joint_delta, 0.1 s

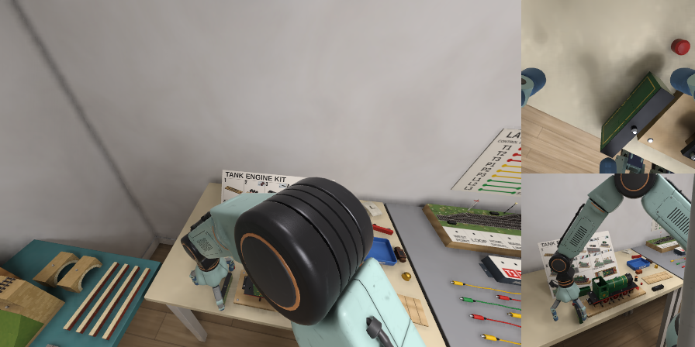R joints -52 37 101 -11 37 149, 288 405 43, -1 0 -100, 3 -100 0, 116, tips 0 -66 147, 57 33 147, -57 33 147. Torso joints 256. Base. Camera 58 224 716, 77 12 -63, 16 -99 0

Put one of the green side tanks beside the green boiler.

R500499501500500500497t500500500i495497501m505498501 B500500500
